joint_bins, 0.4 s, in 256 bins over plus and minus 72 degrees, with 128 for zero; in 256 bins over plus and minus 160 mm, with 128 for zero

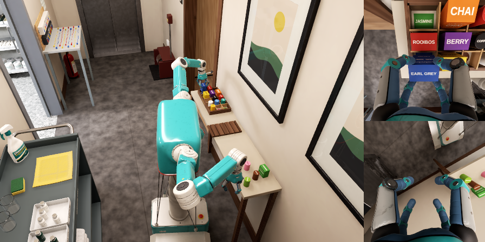R joints 79 116 -56 133 121 -95 15, 263 -411 1130, 0 -1 -100, 91 41 0, 59, tips 0 -36 123, 36 0 123, 0 36 123, -36 0 123. L joints 53 114 -93 69 -47 59 -79, 250 783 969, 15 2 -99, 83 -55 12, 52, tips 0 33 123, 33 0 123, 0 -33 123, -33 0 123. Torso joints 459. Base. Camera -21 -1240 2276, 3 76 -65, 100 -4 -1

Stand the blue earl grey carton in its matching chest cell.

128 128 128 128 128 128 128 121 128 128 128 128 128 128 128 128 128 128 128 128 123 122 125 125 132 123 127 76 128 128 128 128 128 128 128 128 128 128 128 128 128 128 128 128
